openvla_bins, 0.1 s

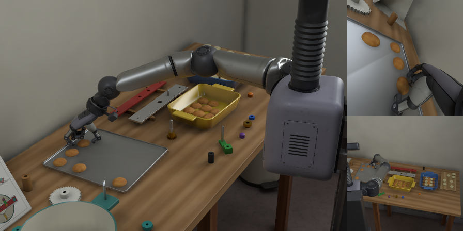R -275 89 1520, 3 87 49, -98 13 -16, 32, tips 13 8 92, 12 70 92, 6 36 63, -8 34 55. Base. Camera 822, -3 -87 -49

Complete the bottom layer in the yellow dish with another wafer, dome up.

128 128 128 128 128 128 103 128 128 128 128 128 128 128 128 128 128 128 128 128 128 128
